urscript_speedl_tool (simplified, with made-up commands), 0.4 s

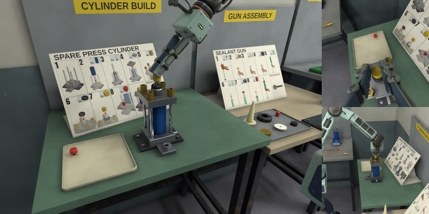R -9 154 574, -63 74 -23, -36 -1 93, 22. Base. Camera 400, 0 44 90, 100 1 0

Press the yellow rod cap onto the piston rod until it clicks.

speedl(in_tool([-0.010, 0.002, 0.011, 0.00, 0.00, 0.00]), a=5)
rq_move(238)
set_base([0.000, 0.000, 0.000])
